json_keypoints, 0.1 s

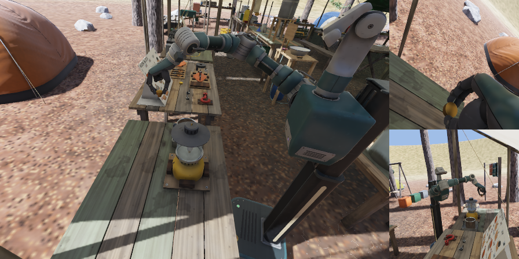R 645 26 1107, 1 -1 -100, 96 27 1, 21, tips 14 28 124, 24 64 125, 6 63 125, -10 43 56, -22 42 51. Camera 329 628 1441, 19 -76 -62, -95 -30 8
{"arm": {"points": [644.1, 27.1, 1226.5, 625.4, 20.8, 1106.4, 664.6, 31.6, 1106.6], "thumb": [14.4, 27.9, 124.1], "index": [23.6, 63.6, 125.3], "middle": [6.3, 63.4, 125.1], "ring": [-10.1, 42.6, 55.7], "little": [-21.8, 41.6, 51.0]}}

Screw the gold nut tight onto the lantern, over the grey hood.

{"arm": {"points": [596.9, 45.3, 1237.2, 586.1, 39.3, 1117.1, 609.7, 50.0, 1117.3], "thumb": [16.1, 45.0, 119.4], "index": [22.0, 54.7, 122.3], "middle": [6.0, 55.8, 122.0], "ring": [-10.6, 42.2, 56.0], "little": [-21.2, 40.9, 51.9]}}
